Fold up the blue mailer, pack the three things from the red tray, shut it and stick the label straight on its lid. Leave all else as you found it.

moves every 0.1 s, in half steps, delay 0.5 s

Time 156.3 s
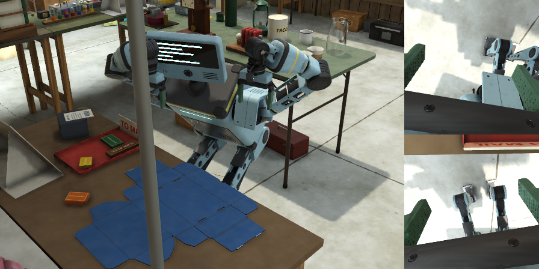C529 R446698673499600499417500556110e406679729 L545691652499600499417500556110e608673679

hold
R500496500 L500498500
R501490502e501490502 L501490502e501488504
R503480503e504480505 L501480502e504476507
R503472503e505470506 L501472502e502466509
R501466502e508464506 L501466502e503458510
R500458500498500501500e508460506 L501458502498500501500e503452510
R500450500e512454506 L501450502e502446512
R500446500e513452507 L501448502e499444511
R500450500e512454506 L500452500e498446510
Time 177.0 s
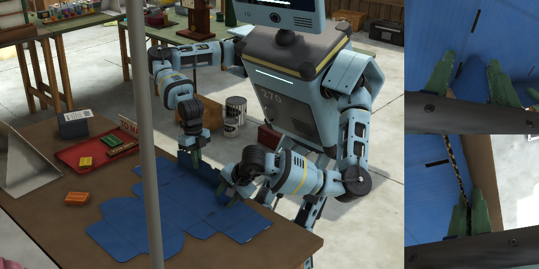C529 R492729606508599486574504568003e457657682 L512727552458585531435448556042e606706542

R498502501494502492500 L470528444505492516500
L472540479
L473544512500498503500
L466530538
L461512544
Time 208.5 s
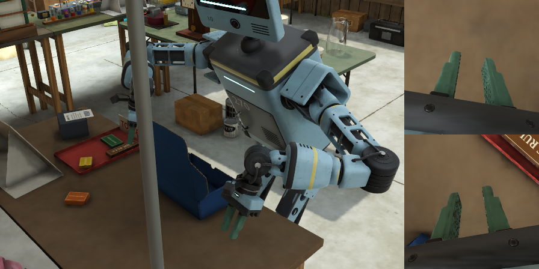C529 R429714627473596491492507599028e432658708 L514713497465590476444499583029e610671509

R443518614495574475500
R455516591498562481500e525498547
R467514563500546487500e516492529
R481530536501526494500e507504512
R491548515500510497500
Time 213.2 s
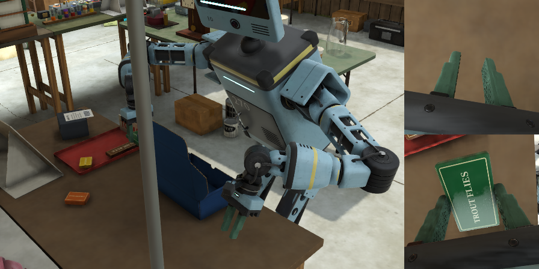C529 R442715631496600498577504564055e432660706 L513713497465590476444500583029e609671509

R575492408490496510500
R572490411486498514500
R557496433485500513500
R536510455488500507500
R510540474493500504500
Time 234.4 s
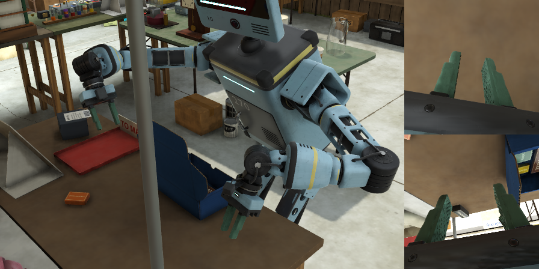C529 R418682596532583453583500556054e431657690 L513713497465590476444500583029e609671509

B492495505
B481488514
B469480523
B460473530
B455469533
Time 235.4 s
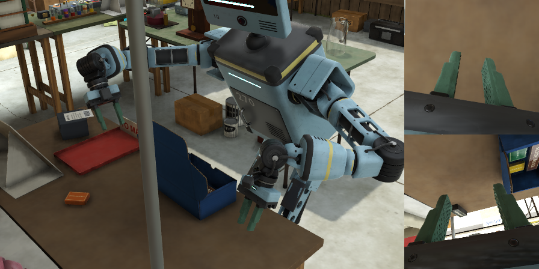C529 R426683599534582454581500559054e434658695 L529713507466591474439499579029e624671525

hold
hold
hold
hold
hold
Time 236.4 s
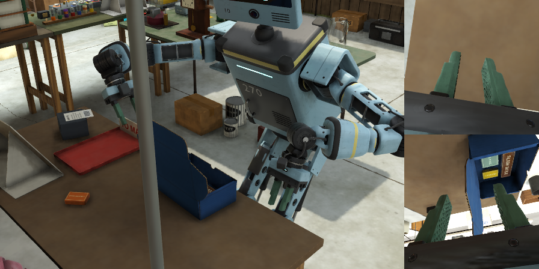C529 R438683607538582457575500567054e438658703 L550713525469590471431500573029e642671552

R513532481 L445488496493572511500
L439488504493572513500
L433488516494566515500
L427482518497562515500
L423464506502564509500
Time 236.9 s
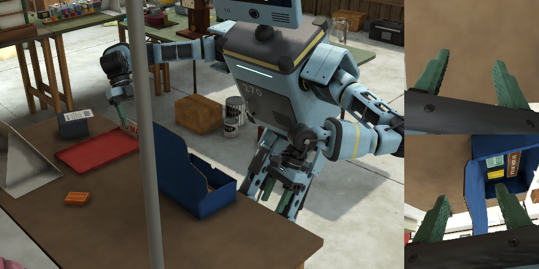C529 R441688606533582453579504561057e437661706 L543711524457588480458501591056e641672551

L422440494501570502500
L430422490499572498500
L444418494497570497500
L457432501497558500500
R500500500 L467458507497542500500
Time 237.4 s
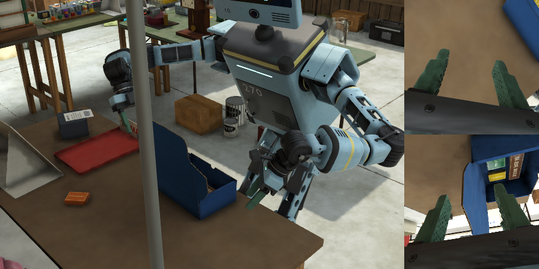C529 R443690604532582453579504561055e437661705 L527707526443582505514504599056e630678548

L475498513497524500500
L478526518e484506503
L487526513e500508500
L495508504500500500500
hold
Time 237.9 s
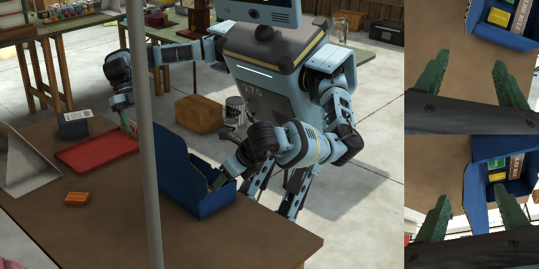C529 R442690604533582453579504561055e437661705 L510688526458581540572504569056e590670544

hold
R507520487500496500500 L492522509
R517540473502492499500 L484542521502498499500
R520550468502494499500 L479550525
R517544473500498500471 L481544521500500500471
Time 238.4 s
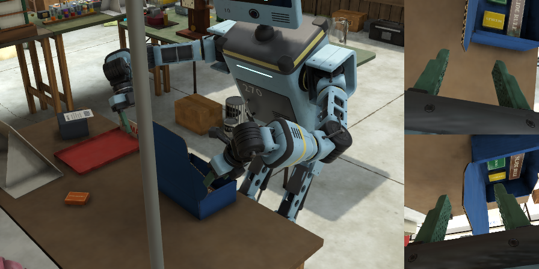C529 R442690604533582453579504561055e437661705 L506691528461582542577504563056e588671545

R511530486 L487530516
R506514492 L494514508
L497504503
hold
hold
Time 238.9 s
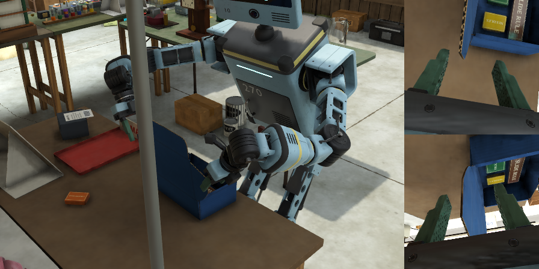C529 R445697600535582454577503564055e438665700 L503698532461582543577503564056e587675546

R500500500500500500474 L500500500500500500474
hold
hold
hold
hold
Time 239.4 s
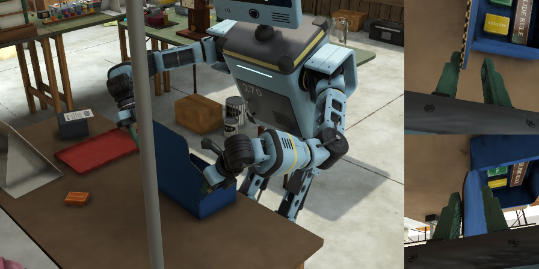C529 R447701597535582454577503564026e439667699 L501702534461582543577503563027e587677547

hold
R507500505500514500500 L508500506500484500500
R513500510500532500500 L513500513500466500500
R520500512499546498500 L516502520500450500500
R526502513499556498500 L519502526501440502500
R529502510499562498500 L516502529501434502500e578508498
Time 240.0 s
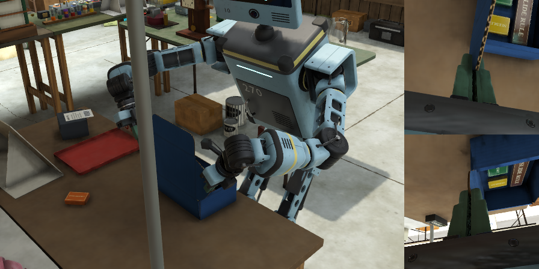C529 R447701597535582454577503564002e439667699 L501702534461582543577503564002e587677547

R531502506500562497500 L510502531503434500500
R531502503500562497500 L508502532503434500500e535512505
R533502499502564499500 L504502533501432502500
R533504493499566498500 L499504534500430503500
R534504491497568500500 L495504535501428504500
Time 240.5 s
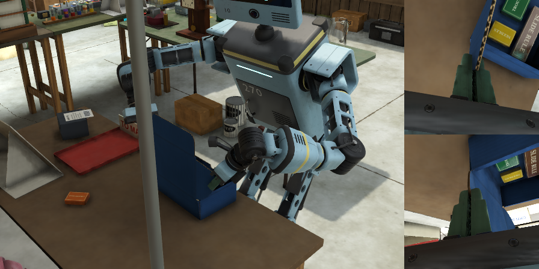C529 R451701600518581444593504536002e437666707 L504702538448581527550504587002e602682546

R533504486497572500500 L489504537501422504500
R532504482497574500500 L483502537501420504500
R529504479494572499500 L480502532499422508500
R526506479493566501500e545506404 L479504528499428511520
R517504486496544501500e533496437 L485502520499452508500
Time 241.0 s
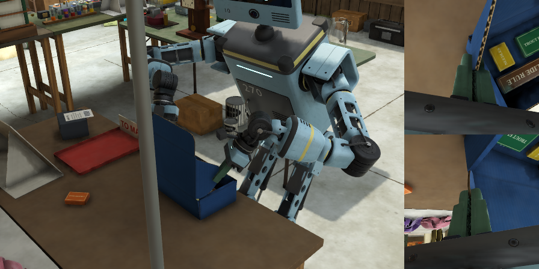C529 R459701600484580442597502477002e438664704 L506703546441580491487502599002e610685547

R506502495498518501500e514496476
R502502499500504500500
L498500501499502498510
R501504502498500501500 L495502507497520497500
R503506503497500505500e499488498 L493504513493544495500
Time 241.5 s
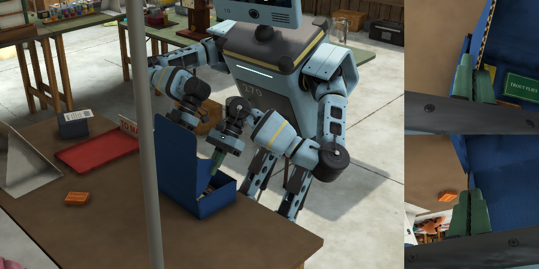C529 R468702596449576460561499421002e447667678 L502704556457577452424498565008e589692552

R505508503494500508500e499484498 L501506514487564497500
R507510505492500509500e500488497 L513506513482578500500
R509514505489500514500e502488496 L520510512480588501500
R511516507485500517500e504484492 L523514512480592501500
R511516507485500517500e506482488 L520512509480586501500e595454490
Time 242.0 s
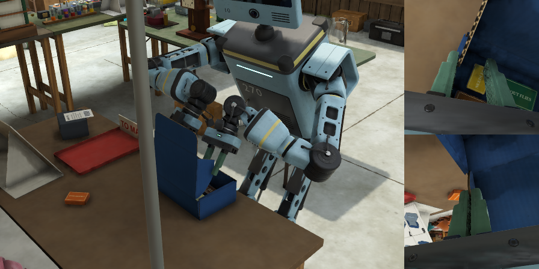C529 R469702595446575463555498417002e449666675 L501704557458576451423499564033e587693553

R508518506485500517500e509486485 L518512506483574501500e569456493
R508516506487500516500e509490485 L515510503484568503500
R507518505487500516500e514490479 L515512503484566503500
R507518505487500516500e515490477 L514512501484566503500
R507518505487500516500e518494475 L516514500486564501500
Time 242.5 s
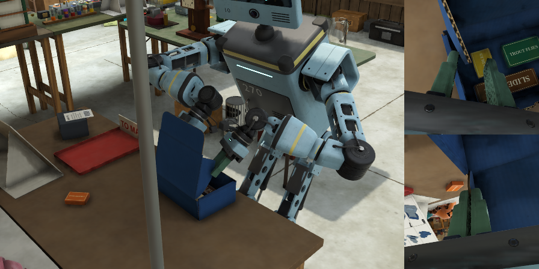C529 R470705597437564456555497417002e449662674 L504706561432571480486514598033e611687548

R507520505485500517500e523492468 L516514500486562501500
R505520506488494520500e526486469 L514516499486556501500
R499516508498484520500e519466479 L512512496488544502500
R496510511505480516500e510458490 L511496486493528498532
R496508508503488510500 L517468463495510491500
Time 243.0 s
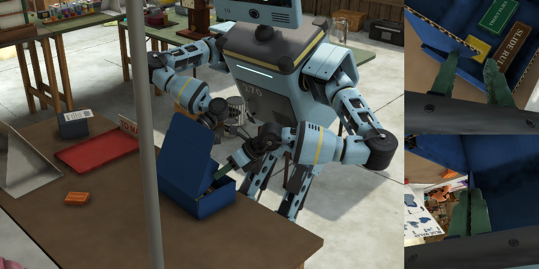C529 R472709599428545448556494417002e452659669 L509709562429569515547530583033e624679547

R500504503503496503500 L512432449493494482500
L497406456488482466500
L479400478485476456500
R500502500 L466406497482474453500
L459424513481478454500e371428500
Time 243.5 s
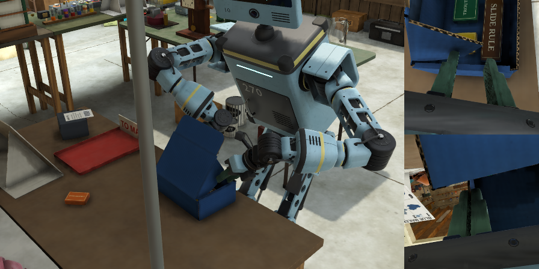C529 R473714601427528438564499424002e457652663 L513712560441572536577537552035e621679546

L447446536477486456500e362428514
L438464553477490459500e366436529
L438480566480494462500e372430542
L443494575483496470500e394428548
L477510563488496482500e443454531
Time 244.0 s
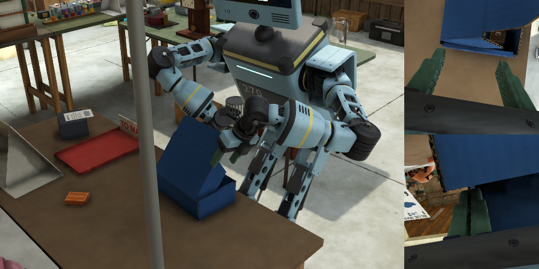C529 R473714601427527437566501425002e457652663 L510689552462590522578519560065e604666542

L506524555494498492500e480490511
L522540539e508516494
L521556529500500500505e512528490
L510568515e511532491
L500568503501500502497
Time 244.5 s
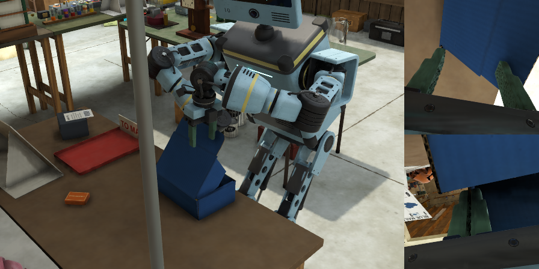C529 R472714601427527437565500424002e458652663 L495680567496600503577501564065e570646550

L488564492
L484552487
L490530490500500500500
hold
hold
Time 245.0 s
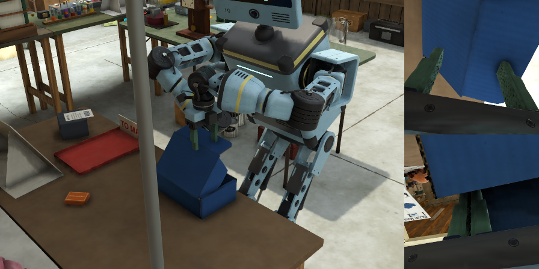C529 R473714601428527436566500425002e457652663 L498691576500600499576500565069e569649551

hold
hold
hold
hold
hold
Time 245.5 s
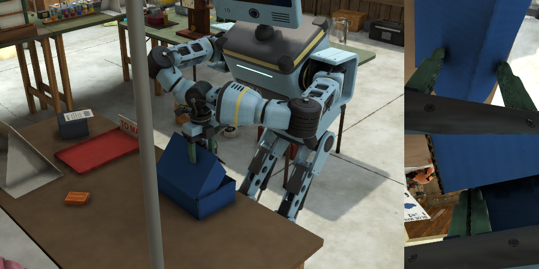C529 R472714601427528437566501425002e457652663 L496700575501600500576499565066e568654551

R500498497
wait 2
L496508498495500507490
L493510495489502514490
R500498500 L493512495487502519492
L492512494484500521490
L491510492484500521490
R500498500498500501518 L492510494485502520500
L495508497490502513497
L497506497
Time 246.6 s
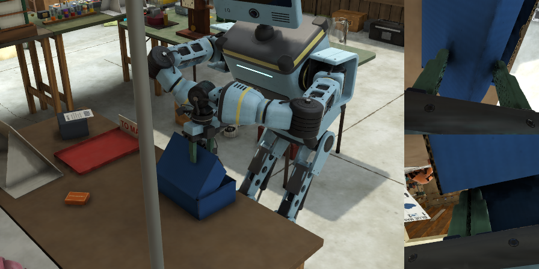C529 R473714601428528437566501425002e458652663 L495701574493600494576509565053e569654550

hold
R503502503
R523500515499504498500e518492480
R539498532498506494500e535480467
R522496549499506493500e519470485 L499504498500500500504e500496500
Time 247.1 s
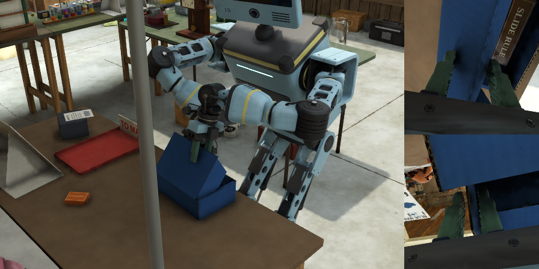C529 R473714601427527437566501425020e457652663 L493702573478596482573529562040e574655548

R491496559501504492500e488474517 L502508499497500503500
R461494566504504486500e456470554 L507520505486500514497
R445494566509502480500e439456583 L514536511474500529500
R443490554514504470500e437444606 L520550515469500538503
R446486539518506462500e444438621 L520550515471502537512
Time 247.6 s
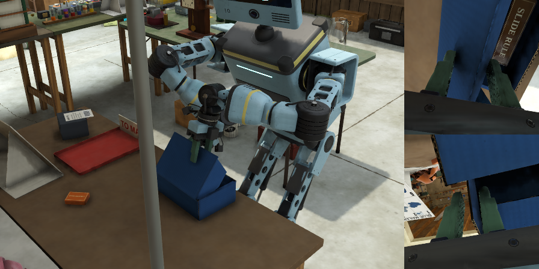C529 R478713606427528438564498423020e461650659 L493702573478596482573529562042e574655548

R452484526523506453500e457438631 L518546516482502522500
R456482518525506446500e465460634 L517536515495500507500
R456480515525506446500e473480625 L516520513513500484500
R460482514524506450500 L517510512529500463509
R477486506513504466500 L514504511537500454500
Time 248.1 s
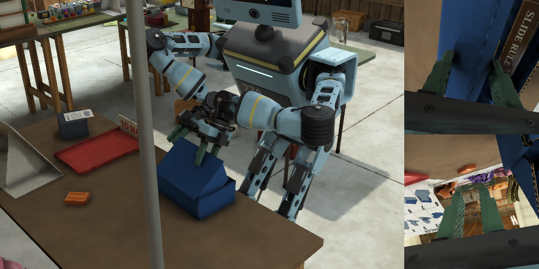C529 R466711622432547444560493420020e450639675 L497709575458583464563555554052e578658546

L514504511539500453500
L513510510539500453500
L510516510539498456500
L507522505534498459500
L504524502527500467500
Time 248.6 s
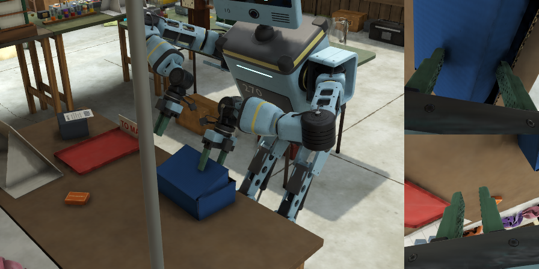C529 R454706627460583462550485415020e442629708 L501715579467590471569544558066e579662546

L503516500516500482500
L503508500505500493500
R500500500
hold
hold
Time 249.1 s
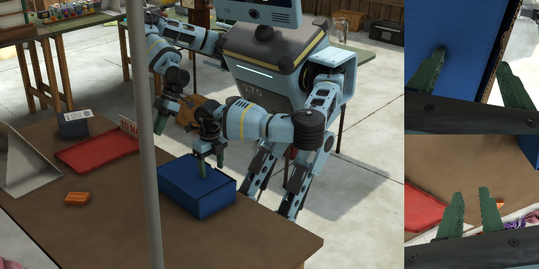C529 R454706627462585463550485414020e442629710 L503719581505600505576493565066e572662549

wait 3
R498502501
hold
hold
R499500498
R502500499497496500510 L503506500
R512506496488482494500 L502480499e502484499
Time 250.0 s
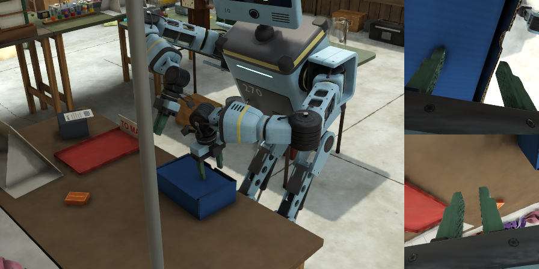C529 R454706627462585463550485414020e442629710 L503719581509599509576487564065e570664550

R525512495477464488500 L505456496499500498500e505470496
R535514495465448485500 L516452479498500501500
R536514494456438484500e489582613 L534468462
R522510492448438491500e500598614 L556488439e530494486
R499504493443444500500e511596602 L570502425e584500473
R467494501439456514500 L579500417e598498474
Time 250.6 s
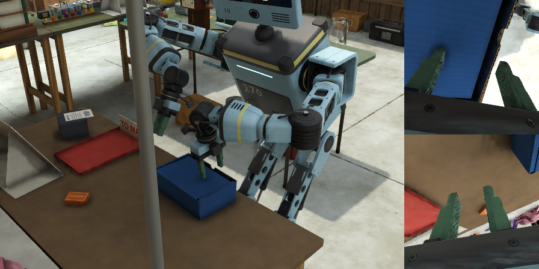C529 R457707626472582451560475424030e440633717 L504714581510599508576487564065e570660550

R441486510435468525500 L583492415e596496481
R433486526447482533500 L565492431e572496490
R429490540464496538500 L543496452
R427488547473506537500e535538562 L528498464
R428488548476510537500e532524552 L523500471
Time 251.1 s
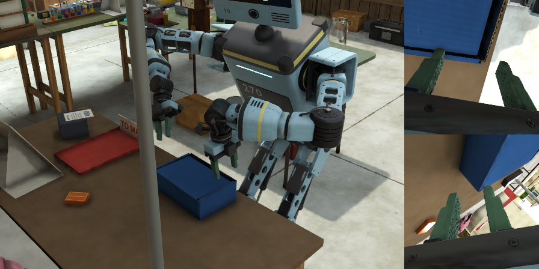C529 R460709625509555417584451476030e439652739 L517711566509599508576488564065e584659545

R429488553482514541500e532514549 L515500483
R430488557487518541500e531506544
R430490560490522542500e527494540
R421494574496526549500
R410496592507528559500
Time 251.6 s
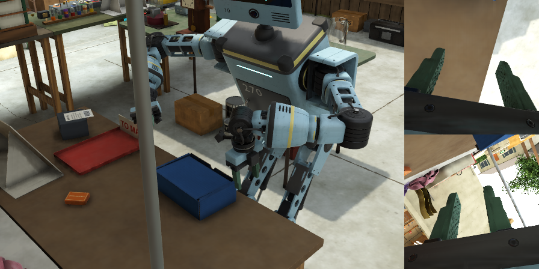C529 R442706633505522403597476500030e447667758 L531709551509599508576488564065e602658542

R416502597520528559500
R426506596530530556500
R437510587535528546500
R450514575538526536500
R459514567538524534500
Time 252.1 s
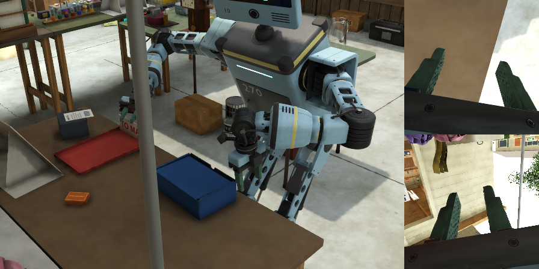C529 R422703651479510403597518481030e455666770 L532709550509599508576488564065e604658542

R462514564539522532500e509462505
R463516566544524531500e502456496
R462520567547526532500e498460494
R457522574549528535500
R454526576550528536500
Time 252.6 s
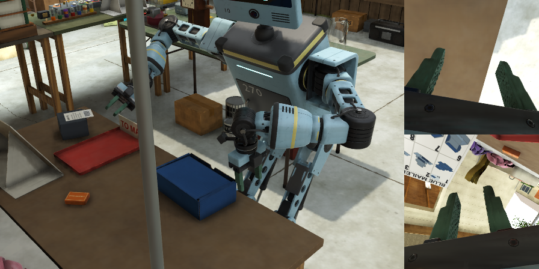C529 R404705675449521417572564472030e462654779 L532709550509599508576488564065e604658542

R454532576551528534500 L500500500502500499500
R455536565543526527500
R462542536525516518500
R472540510509506508500
R486522499
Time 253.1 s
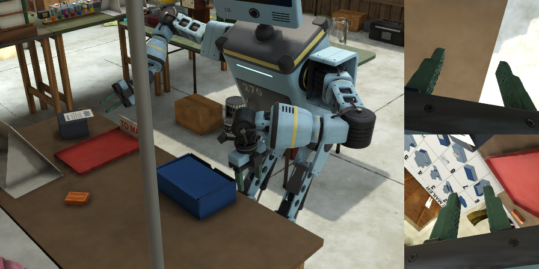C529 R392711696421530447539592494030e462645778 L532709550509599508576488564065e604658542

R496506498
hold
hold
R483500495
R466500489
